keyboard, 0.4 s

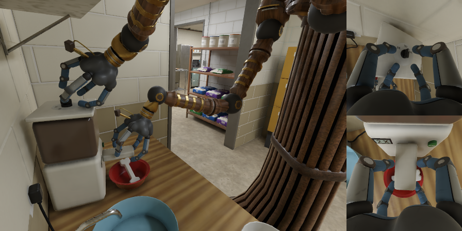R -200 402 617, -48 84 -23, 27 40 88, 82, tips 0 -49 178, 55 5 178, -1 52 179, -50 1 179. L -331 137 545, -77 64 2, -64 -77 2, 57, tips 0 43 179, 42 0 179, 0 -34 176, -42 0 179. Camera 557, 1 35 94, 100 -3 0

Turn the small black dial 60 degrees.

R> d36 r10 w14 z18 thumb 0 -12 0 index 12 -2 0 middle 0 13 -1 ring -16 -1 -1 L> d46 r21 w23 l2 z13 index 0 0 -1 middle 0 -1 0
